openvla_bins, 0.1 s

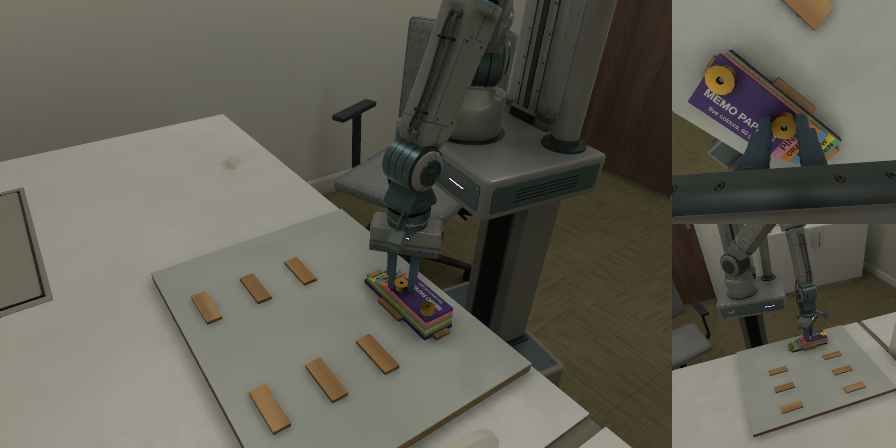R 112 99 882, 0 84 55, -97 -13 19, 22. Base. Camera 645, 0 -83 -55

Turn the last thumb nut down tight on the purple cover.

128 128 128 128 128 128 29 128 128 128
